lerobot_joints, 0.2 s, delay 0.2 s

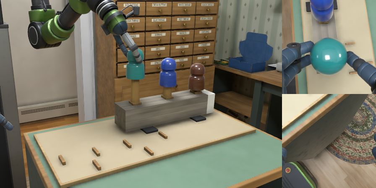R joints -11 4 91 48 -98 39, 516 -7 83, 39 43 -81, 80 -60 7, 126, tips 0 -75 146, 12 74 147, -12 74 147. L joints 16 -1 126 -4 -77 141, 495 412 248, 8 51 -86, 98 -18 -1, 44, tips 0 31 145, 12 -30 146, -12 -31 146. Torso joints 770. Base. Camera 1310 -27 433, -83 47 -32, 49 87 2
{"right_j1.pos": -10.6, "right_j2.pos": 4.1, "right_j3.pos": 90.6, "right_j4.pos": 48.1, "right_j5.pos": -97.5, "right_j6.pos": 38.6, "right_grip.pos": 100, "right_thumb_x.pos": 0.0, "right_thumb_y.pos": -74.8, "right_thumb_z.pos": 145.6, "right_index_x.pos": 11.5, "right_index_y.pos": 73.6, "right_index_z.pos": 146.7, "right_middle_x.pos": -11.5, "right_middle_y.pos": 73.6, "right_middle_z.pos": 146.7, "left_j1.pos": 15.6, "left_j2.pos": -0.6, "left_j3.pos": 125.6, "left_j4.pos": -4.4, "left_j5.pos": -76.8, "left_j6.pos": 141.4, "left_grip.pos": 35, "left_thumb_x.pos": 0.0, "left_thumb_y.pos": 30.9, "left_thumb_z.pos": 145.0, "left_index_x.pos": 11.5, "left_index_y.pos": -29.6, "left_index_z.pos": 146.4, "left_middle_x.pos": -11.5, "left_middle_y.pos": -31.0, "left_middle_z.pos": 146.5, "t1.pos": 769.9, "forward.pos": 0.0, "left.pos": 0.0, "turn_left.pos": 0.0}

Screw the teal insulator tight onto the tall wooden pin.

{"right_j1.pos": -10.6, "right_j2.pos": 4.2, "right_j3.pos": 90.4, "right_j4.pos": 48.1, "right_j5.pos": -97.5, "right_j6.pos": 38.6, "right_grip.pos": 100, "right_thumb_x.pos": 0.0, "right_thumb_y.pos": -74.8, "right_thumb_z.pos": 145.6, "right_index_x.pos": 11.5, "right_index_y.pos": 73.6, "right_index_z.pos": 146.8, "right_middle_x.pos": -11.5, "right_middle_y.pos": 73.6, "right_middle_z.pos": 146.8, "left_j1.pos": 36.4, "left_j2.pos": 0.0, "left_j3.pos": 124.6, "left_j4.pos": 45.3, "left_j5.pos": -97.8, "left_j6.pos": 86.1, "left_grip.pos": 24, "left_thumb_x.pos": 0.0, "left_thumb_y.pos": 28.0, "left_thumb_z.pos": 145.0, "left_index_x.pos": 11.5, "left_index_y.pos": -27.6, "left_index_z.pos": 146.4, "left_middle_x.pos": -11.5, "left_middle_y.pos": -28.8, "left_middle_z.pos": 146.5, "t1.pos": 769.9, "forward.pos": 0.0, "left.pos": -0.2, "turn_left.pos": 0.0}
